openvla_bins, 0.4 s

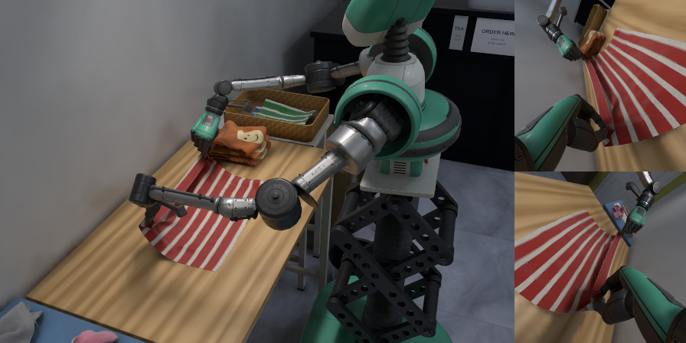R -170 -59 1703, -20 77 61, -32 53 -78, 0, tips 16 40 122, 17 55 123, 7 45 63, -10 43 56, -22 42 51. L -296 129 1419, -35 70 62, -28 55 -78, 0, tips 16 -41 123, 17 -55 124, 6 -45 63, -10 -43 56, -22 -42 51. Base. Camera 978, -3 -84 -55

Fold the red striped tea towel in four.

148 127 119 125 132 123 0 128 128 128 128 128 128 128 128 128 128 128 128 128 128 128 153 128 117 125 135 121 0 128 128 128 128 128 128 128 128 128 128 128 128 128 128 128 128 128 128
